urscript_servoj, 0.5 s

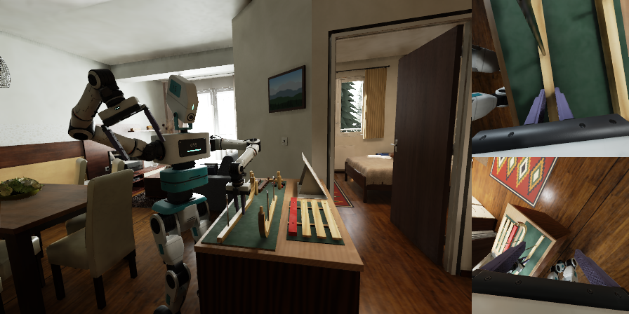R joints -5 114 33 81 -50 100 -128, 408 -435 445, 27 32 -91, -60 -68 -41, 128. L joints 87 20 -107 98 -94 81 10, 408 86 31, -5 13 -99, 94 35 0, 24. Torso joints 392. Base. Camera 1139 -813 504, -63 76 -14, 77 63 -5
servoj([-0.0904, 1.9920, 0.5736, 1.4076, -0.8745, 1.7519, -2.2372]) # right
rq_move(0) # right
servoj([1.5260, 0.3462, -1.8654, 1.7121, -1.6384, 1.4121, 0.1672]) # left
rq_move(208) # left
set_torso([0.392])
set_base([0.000, 0.000, 0.0000])

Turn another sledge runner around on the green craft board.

servoj([-0.0891, 1.9907, 0.5733, 1.4084, -0.8752, 1.7525, -2.2369]) # right
servoj([1.6107, 0.3715, -1.7995, 1.7435, -1.5523, 1.4930, 0.1416]) # left
rq_move(255) # left
